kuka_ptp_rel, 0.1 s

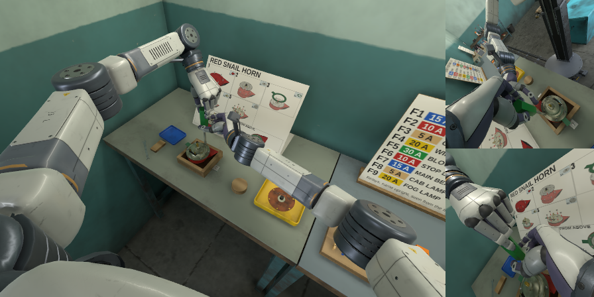R joints 58 -8 -83 56 -1 -13 140, 604 315 164, -3 95 -31, 100 3 0, 18, tips 15 23 124, 15 69 125, 7 44 74, -10 40 66, -22 39 59. L joints 84 39 -83 47 119 -101 -107, 603 314 207, 0 0 -100, 48 88 0, 14, tips 16 -23 124, 16 -60 126, 7 -45 62, -10 -43 56, -22 -42 51. Torso joints 777. Base. Head 24 48. Camera 122 32 646, 61 27 -74, 41 -91 0

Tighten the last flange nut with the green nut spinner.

R: PTP_REL {A1 0.01, A2 0.00, A3 0.00, A4 -0.05, A5 0.02, A6 0.06, A7 0.01}
R: GRIP(13.6)
R: SET_thumb({thumb_x 0.1, thumb_y 1.0, thumb_z -1.0})
R: SET_index({index_x 0.2, index_y -2.2, index_z 0.3})
L: PTP_REL {A1 0.00, A2 -0.08, A3 -0.02, A4 -0.12, A5 -0.01, A6 -0.02, A7 -0.03}
L: GRIP(17.4)
L: SET_thumb({thumb_x 0.7, thumb_y 2.6, thumb_z -0.1})
L: SET_index({index_x 0.0, index_y -2.1, index_z 0.1})
